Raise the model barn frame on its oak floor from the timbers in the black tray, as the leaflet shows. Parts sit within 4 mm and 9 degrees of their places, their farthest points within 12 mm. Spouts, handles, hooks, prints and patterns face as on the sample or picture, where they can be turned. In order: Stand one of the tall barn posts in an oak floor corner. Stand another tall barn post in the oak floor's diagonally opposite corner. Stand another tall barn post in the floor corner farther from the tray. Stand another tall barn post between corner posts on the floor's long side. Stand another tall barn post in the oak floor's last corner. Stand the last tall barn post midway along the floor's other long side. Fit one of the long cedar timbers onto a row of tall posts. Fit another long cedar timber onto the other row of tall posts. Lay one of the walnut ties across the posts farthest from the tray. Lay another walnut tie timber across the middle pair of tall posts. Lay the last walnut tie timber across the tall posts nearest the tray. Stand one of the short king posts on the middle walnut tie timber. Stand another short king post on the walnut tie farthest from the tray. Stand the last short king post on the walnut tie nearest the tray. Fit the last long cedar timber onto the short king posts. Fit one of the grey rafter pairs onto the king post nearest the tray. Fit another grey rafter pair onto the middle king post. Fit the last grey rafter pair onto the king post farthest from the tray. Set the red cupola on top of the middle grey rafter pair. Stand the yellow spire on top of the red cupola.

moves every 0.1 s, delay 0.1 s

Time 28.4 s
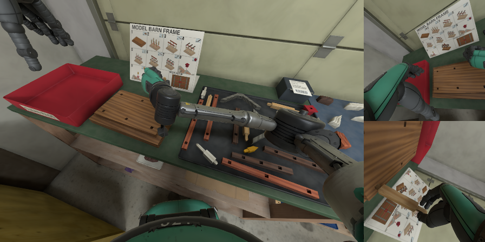C552 R482565345534530589407499536014t516535625i522563625m504563626r490540566l478539560e571565290 L431528314500600499508499400096t515512623i521394624m504394625r487393622l472396602e378533253

R500500500t500511498i499494500
Rt500513496i500494499m501496499
Rt500515495i499494499m501494498
Rt499512496i500494500m501491498
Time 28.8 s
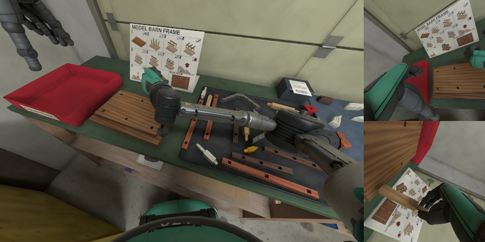C552 R482565345534530589407499536006t516539625i521560626m504560626r490540566l478539560e571565290 L431528314500600499508499400096t515512623i521394624m504394625r487393622l472396602e378533253

Rt499510496
Rt498508496m500490496
Rt497507497i499489497m500489495
hold
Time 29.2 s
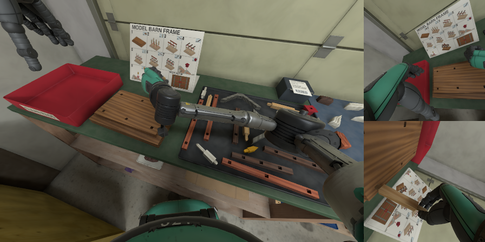C552 R482565345534530589407499536006t515538625i522558627m504558627r490540566l478539560e571565290 L431528314500600499508499400096t515512623i521394624m504394625r487393622l472396602e378533253

R500500498
R499499497
R498499496
R497499495
